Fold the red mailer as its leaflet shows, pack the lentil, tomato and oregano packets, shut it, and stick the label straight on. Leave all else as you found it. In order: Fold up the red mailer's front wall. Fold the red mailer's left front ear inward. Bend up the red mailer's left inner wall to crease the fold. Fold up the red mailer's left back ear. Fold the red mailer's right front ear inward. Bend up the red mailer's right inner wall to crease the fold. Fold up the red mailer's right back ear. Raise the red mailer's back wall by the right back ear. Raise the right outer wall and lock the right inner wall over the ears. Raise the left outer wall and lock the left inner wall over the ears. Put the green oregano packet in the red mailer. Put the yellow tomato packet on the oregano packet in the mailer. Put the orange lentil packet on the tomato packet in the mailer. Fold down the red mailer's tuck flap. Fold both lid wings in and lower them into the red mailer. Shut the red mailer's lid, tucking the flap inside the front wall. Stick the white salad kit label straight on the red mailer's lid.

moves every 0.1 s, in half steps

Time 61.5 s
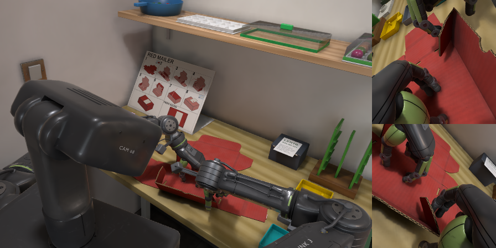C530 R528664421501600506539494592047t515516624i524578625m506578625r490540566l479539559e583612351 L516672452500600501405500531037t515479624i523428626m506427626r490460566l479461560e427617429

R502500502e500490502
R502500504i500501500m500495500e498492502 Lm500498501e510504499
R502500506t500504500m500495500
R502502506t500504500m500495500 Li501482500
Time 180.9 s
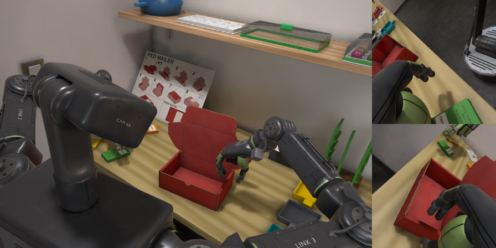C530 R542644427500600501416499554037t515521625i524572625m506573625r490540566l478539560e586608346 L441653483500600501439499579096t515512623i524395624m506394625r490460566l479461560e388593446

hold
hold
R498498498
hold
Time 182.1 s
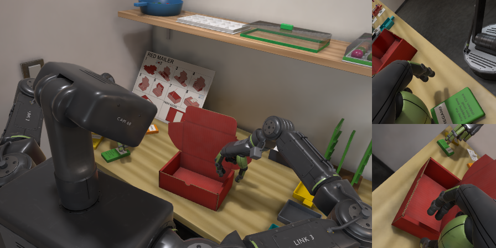C530 R541645429500600500416500554037t515521625i524572625m506573625r490540566l478539560e585609347 L442659489500600500440500580096t515512623i524395624m506394625r490460566l479461560e393597448

hold
hold
hold
L500506498500502500500t500489501i500516501m500512500
L500516498500504498500
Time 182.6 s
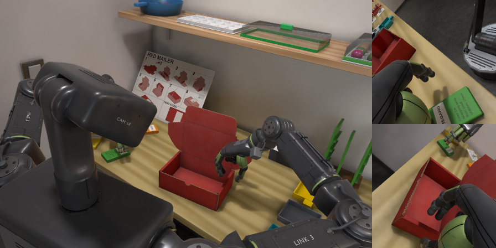C530 R541645429500600500416500554037t515521625i524572625m506573625r490540566l478539560e585609347 L442660489500600500440500580096t515510624i524398625m506396625r490460566l479461560e393597449

L500530496500506498500t500487501i500514501m500512500
L500538496500508500500t500488500i500512500m500512500
L498540498t500488500i500512500m500512500
L500536498t500488500i500511500m500512500
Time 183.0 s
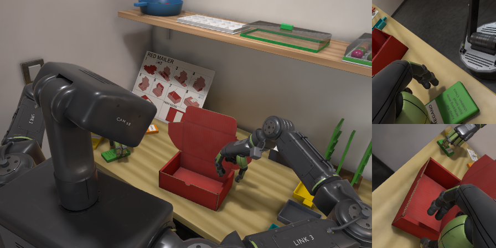C530 R541645429500600500416500554037t515521625i524572625m506573625r490540566l478539560e585609347 L442668489500600500444500583063t515493624i524418626m506413625r490460566l479461560e395601450

L500526498t500489500i500512500m500512500
L500518496t500489500i500512500m500512500
L500518496500502500500t500489500i500501500m500512500
L498518496m500505500
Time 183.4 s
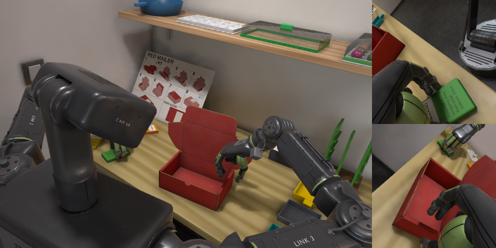C530 R541645429500600500416499554037t515521625i524572625m506573625r490540566l478539560e585609347 L442671489500600501444499583049t515490625i524425626m506426626r490460566l479461560e396603450

Lm500499500
hold
Lt500488500
Lt499487500
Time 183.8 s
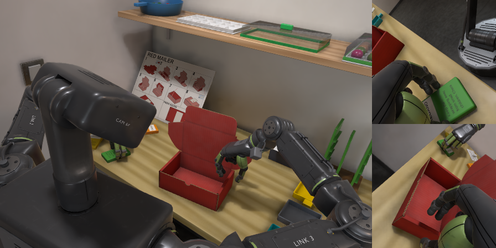C530 R541645429500600500416500554037t515521625i524572625m506573625r490540566l478539560e585609347 L442671489500600502444498583050t515488625i524423626m506424626r490460566l479461560e396603450

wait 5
L498508494t500496499i499503499m500503499
L498496494t500491499i499506499m500505498r500500498l500500498
L500472496t500492499i499505499m500505499r500500497
L500444496l500500497
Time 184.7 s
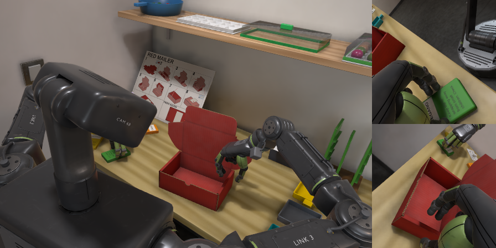C530 R541645429500600500416500554037t515521625i524572625m506573625r490540566l478539560e585609347 L442669489500600501444499583040t515483624i523427625m506427624r490460564l479461558e395602450

L500418494t500494500i500504500m500504500r500500497
L505408490500498498500t500494500i500505500m500504500r500500497l500500498e498458494
L523420482500494500500t500497501i501503501m500504501r500500503l500500503
L548442472498490500500t500497501i500502501m500502501
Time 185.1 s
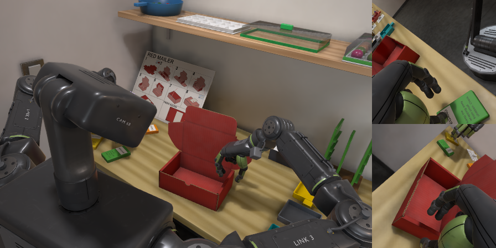C530 R541645429500600500416500554037t515521625i524572625m506573625r490540566l478539560e585609347 L444652487500600501443500582030t515476624i523432625m506432625r490460562l479461556e394593448

L573468462498486500500t500499500i500499500m501500500
L588486451500482500500t500493499i500504499m500503499r499500500l501500500
L595494445500480500500t500498500i500501500m501500500r500500501l501500500
L595494445500478498500m500500501
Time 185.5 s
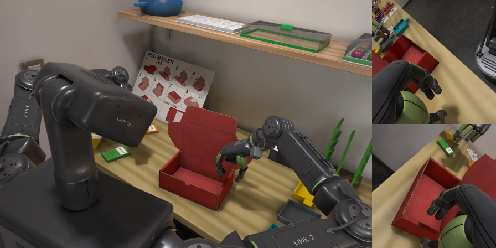C530 R541645429500600500416500554037t515521625i524572625m506573625r490540566l478539560e585609347 L459648479500600500435500576025t516473624i524433625m506434625r490460565l479461559e395589447

L595494445500478498500m500499500r500500501e528478500
L594494447500480498500
L596494447500480498500
L594494447500480498500
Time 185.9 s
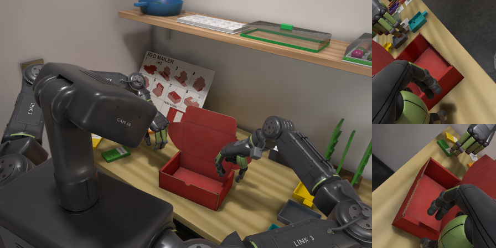C530 R541645429500600500416500554037t515521625i524572625m506573625r490540566l478539560e585609347 L482647466500600500422500563026t515474625i524433626m506433625r490460566l479461559e402584447

L594494447500480498500
L592494447500480498500
L592496447500480498500
L586500451500482498500
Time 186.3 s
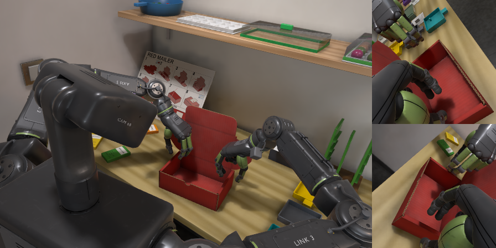C530 R541645429500600500416500554037t515521625i524572625m506573625r490540566l478539560e585609347 L503646455500600500414500550026t515474625i524433626m506433625r490460566l479461559e414580446

L569516465500486500500
L548534482500490500500
L526552496
L512562505
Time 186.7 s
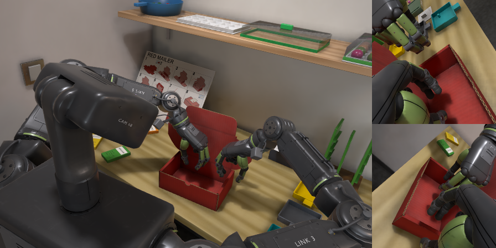C530 R542645429499600500416499554037t515521625i524572625m506573625r490540566l478539560e585609347 L515653450499600500410500544026t515474625i524433626m506433625r490460566l479461559e425581446

L503564508
L502560506
L502550502
L500540500
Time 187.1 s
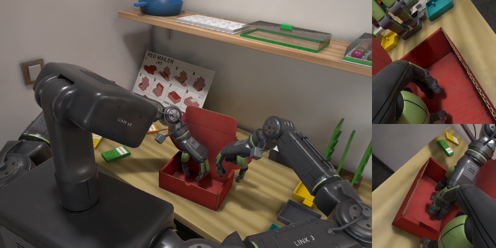C530 R541645429499600500416499554037t515521625i524572625m506573625r490540566l478539560e585609347 L516666451500600499410500544026t515474625i524433626m506433625r490460566l479461559e428589448

L498530500
L496522500
L496512498
L498506498
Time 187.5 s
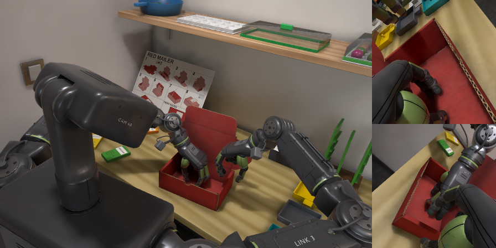C530 R541645429499600500416499554037t515521625i524572625m506573625r490540566l478539560e585609347 L516672451500600500410500544026t515474625i524433626m506433625r490460566l479461559e429592449

hold
hold
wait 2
L496498500
L494498500
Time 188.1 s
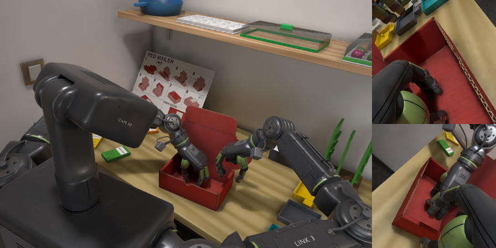C530 R541645429499600500416499554037t515521625i524572625m506573625r490540566l478539560e585609347 L516672451500600500410500544026t515474625i524433626m506433625r490460566l479461559e429592449

hold
hold
hold
L496488498t500511500i500489500m500488501
L496476498t500523500i500477500m500477501
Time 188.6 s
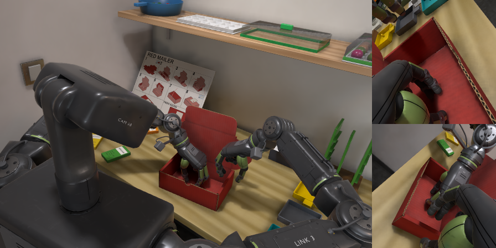C530 R541645429499600500416499554037t515521625i524572625m506573625r490540566l478539560e585609347 L516672451500600500410500544029t515475625i524431626m506431625r490460566l479461559e428592449

L494460498t500533500i500467500m500468501
L490444495t500529498i500472498m500471499
L484428495m500482499
L474422496t500507498i500495498
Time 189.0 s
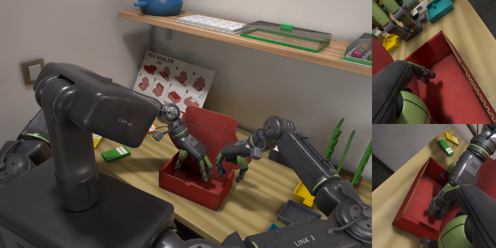C530 R541645429499600500416499554037t515521625i524572625m506573625r490540566l478539560e585609347 L514661451500600500410500544096t515510624i523398625m507396626r490460566l479461559e425585447

L462434503500504500500
L447450514500508500500
L427474530500510500500e445498506
L414492543500514500500e441510507
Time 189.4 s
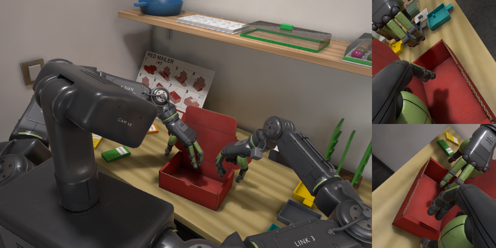C530 R541645429499600500416499554037t515521625i524572625m506573625r490540566l478539560e585608347 L503650454500600500412500548096t515512623i523399626m507394625r490460566l479461559e414580447

L408502549500518500500
L406506549500518502500
L406502549500516502500
L406500549500516500500
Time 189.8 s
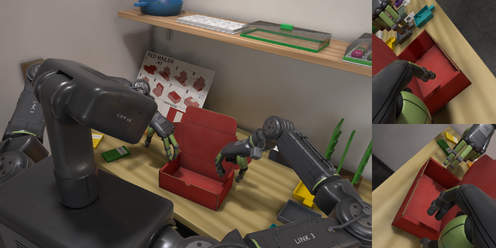C530 R541645429500600500416500554037t515521625i524572625m506573625r490540566l478539560e585608347 L483651466500600500419500559096t515512623i523399626m507394625r490460566l479461559e401585448

L408502549500518500500
L408502549500518502500
L408502549500518502500
L408502549502518502500
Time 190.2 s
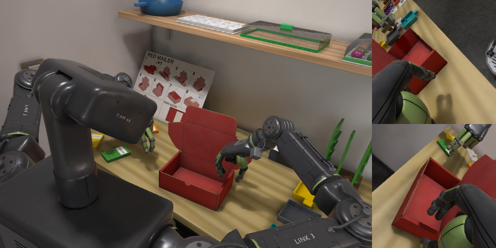C530 R541645429500600500416500554037t515521625i524572625m506573625r490540566l478539560e585608347 L463651477501600500428501569096t515512623i523399626m507394625r490460566l479461559e394590447

L410502547502516502500
L412504545500516502500
L425514538500514502500
L444524530500510500500e513516507
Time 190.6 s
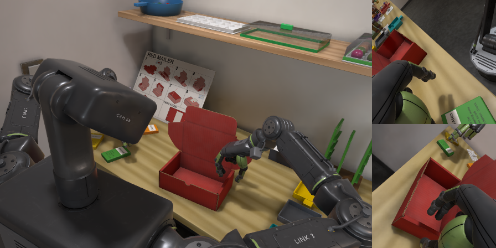C530 R541645429500600500416500554037t515521625i524572625m506573625r490540566l478539560e585608347 L445653488501600500436501577096t515512623i523399626m507394625r490460566l479461559e392594448

L469540516500506502500
L490550503502504502500
L498544498
L500528496
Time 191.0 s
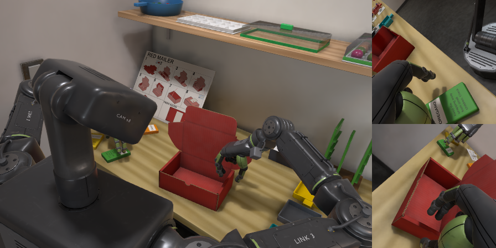C530 R541645429500600500416500554037t515521625i524572625m506573625r490540566l478539560e585608347 L441662490500600500439500579096t515512623i523399626m507394625r490460566l479461559e393598449

L500512498
hold
hold
hold
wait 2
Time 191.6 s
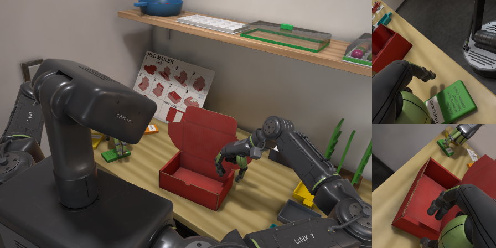C530 R541645429500600500416500554037t515521625i524572625m506573625r490540566l478539560e585608347 L441665490500600500439500579096t515512623i523399626m507394625r490460566l479461559e394599449

L502498494
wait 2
L500496498
hold
L500498498t500495502i500503500m500506500
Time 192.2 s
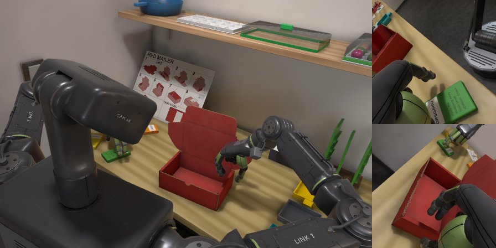C530 R541645429500600500416500554037t515521625i524572625m506573625r490540566l478539560e585608347 L441665490500600500439500579096t515512623i523399626m507394625r490460566l479461559e393599449

L500504496t500489502i500509500m500512500
L500510496t500488501m500512500
L500518496t500488500m500512500
L500526496i501506499m500512500
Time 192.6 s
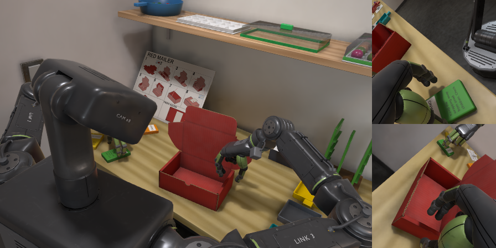C530 R541645429500600500416500554037t515521625i524572625m506573625r490540566l478539560e585608347 L441667490500600500439500579078t515500626i523408626m506407625r490460566l479461559e394600449

L498528496i500509500m500512500
L498522496t500497498i500510500m500512500
L500512498t500491500i500510500m500512500
L500506496t500488500i500511500m500512500
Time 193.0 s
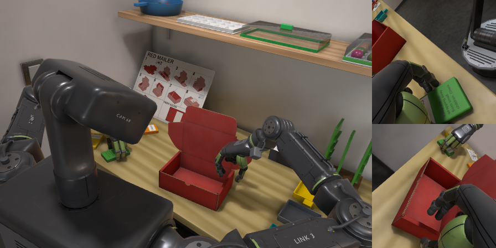C530 R541645429500600500416500554037t515521625i524572625m506573625r490540566l478539560e585608347 L441672490500600500439500579058t515493624i524419626m506422626r490460566l479461559e394603450

Lt500499500i500512500m500504500
Lt500498500i500500499m500502499
L498500498t500492500i500500499m500503498r500500498l500500499
Lt501484499i499500499m500504498r500500497l500500497
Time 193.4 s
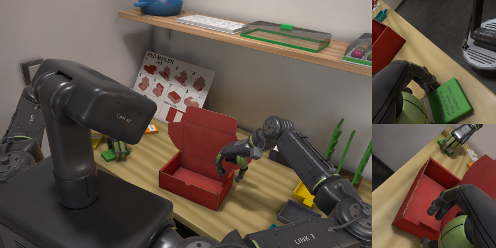C530 R541645429500600500416500554037t515521625i524572625m506573625r490540566l478539560e585608347 L441673489500600500439500579055t515494624i524423625m507424625r490460566l479461559e394603450

Lt501484499i499504499m500506498
Lt501485499i499506499m499508498r500500497
Lr500500497l501500498
Ll501499498
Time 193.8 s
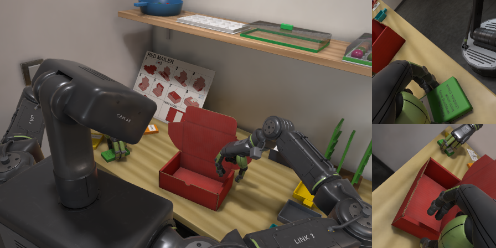C530 R541645429500600500416500554037t515521625i524572625m506573625r490540566l478539560e585608347 L441673489500600500439500579053t515491624i523423625m506423625r490460562l479461556e394603450

Lr500500497l501499498
Ll500500498
Lr500499497l500500498
hold
Lt500486499r500499498l500499498
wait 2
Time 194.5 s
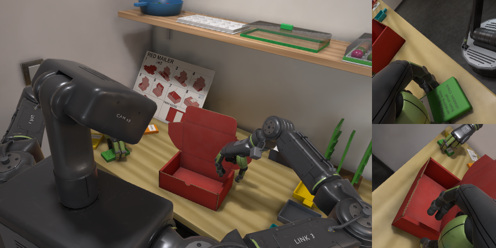C530 R541645429500600500416500554037t515521625i524572625m506573625r490540566l478539560e585608347 L441673489500600500439500579053t515491624i523423625m506423625r490459557l479459552e394603450

L500488498r500499499l500499499
L500476498
L500456498
L500438496r499499499
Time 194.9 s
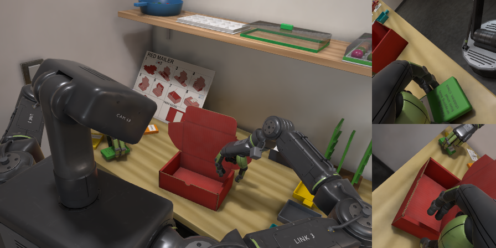C530 R541645429500600500416500554037t515521625i524572625m506573625r490540566l478539560e585608347 L441668490500600500439500579053t515491624i523423625m506423625r490458557l478458551e393601449

L502418496
L506410494500498500500
L525422484500494500500
L548444470500492500500e504464494
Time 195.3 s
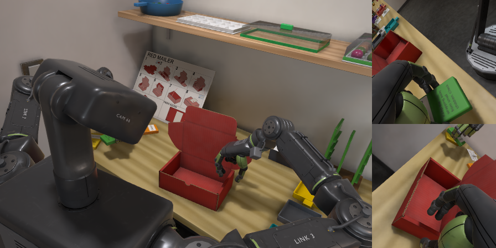C530 R541645429500600500416500554037t515521625i524572625m506573625r490540566l478539560e585608347 L443651488500600500437500578053t515491624i523423625m506423625r490458556l478458551e391593447

L574468458500488500500
L588486451498484500500
L594494447498482500500
L597494445500482498500
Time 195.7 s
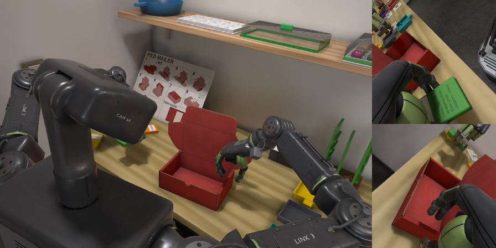C530 R541645429500600500416500554037t515521625i524572625m506573625r490540566l478539560e585608347 L461647478499600500429500571053t515491624i523423625m506423625r490458556l478458551e394588447

L595494445500482498500
L595494445500482498500
L595494445500482498500e544478503
L594494447500484498500e550476502
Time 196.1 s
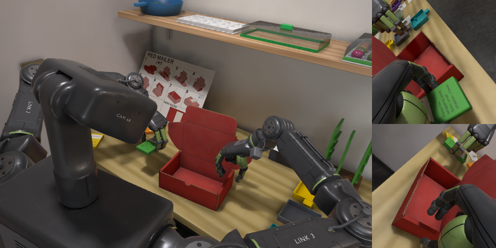C530 R541645429500600500416500554037t515521625i524572625m506573625r490540566l478539560e585608347 L481647467500600500420500561053t515491624i523423625m506423625r490458556l478458551e400584447

L594494447500484498500
L594496447500482498500
L592496447500482498500
L586498451500484498500
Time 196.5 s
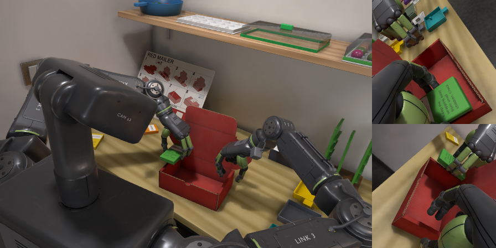C530 R541645429500600500416500554037t515521625i524572625m506573625r490540566l478539560e585608347 L502646455500600500413500550053t515491624i523423625m506423625r490458556l478458551e413579447

L569514463500488500500
L550532478500492500500
L529550494
L514562505502498498500
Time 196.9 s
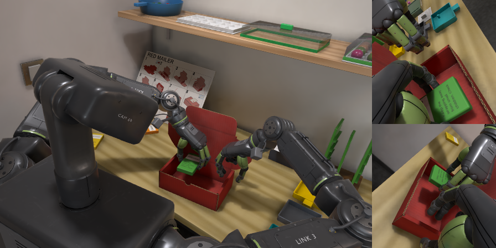C530 R542645429499600500416499554037t515521625i524572625m506573625r490540566l478539560e585608347 L514653450499600499410500544053t515491624i523423625m506423625r490458556l478458551e424580447

L505564508
L504558506
L500550502
L498540500
